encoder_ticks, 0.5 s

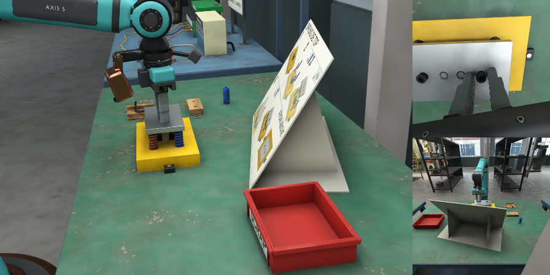R joints 31 -5 105 0 79 162, 533 -278 98, 0 0 -100, -22 -97 0, 19. Camera 99 -1221 465, 46 80 -38, 85 -52 -6
2396,1996,3240,2050,2952,3895,19

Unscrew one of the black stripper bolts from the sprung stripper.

2396,1996,3241,2050,2953,3946,19
